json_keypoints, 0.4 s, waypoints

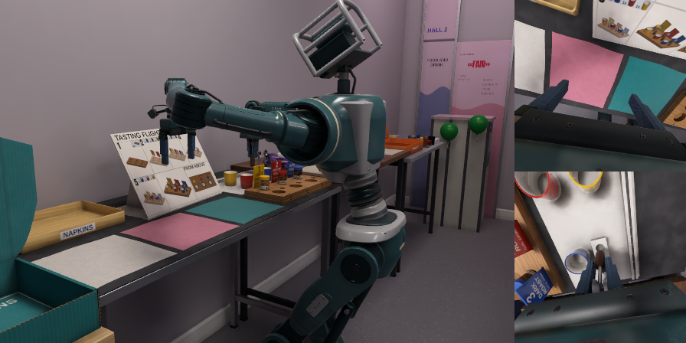R 575 -370 959, 1 1 -100, 100 -5 0, 19. L 452 268 1044, 0 0 -100, 0 -100 0, 110. Base. Camera -446 1303 1263, 50 -84 -19, -86 -51 0
{"right": {"points": [574.4, -370.6, 1078.7, 555.7, -368.9, 958.7, 594.3, -370.9, 958.8]}, "left": {"points": [451.6, 268.2, 1163.6, 451.6, 203.2, 1043.6, 451.6, 333.2, 1043.6]}, "base": [0.0, 0.0, 0.000]}

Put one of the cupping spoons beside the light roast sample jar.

{"right": {"points": [571.1, -368.4, 1135.0, 554.3, -366.9, 1015.0, 588.1, -368.6, 1015.0]}, "left": {"points": [451.6, 268.3, 1163.5, 451.6, 203.2, 1043.6, 451.6, 333.2, 1043.5]}, "base": [-0.2, 0.1, 0.000]}
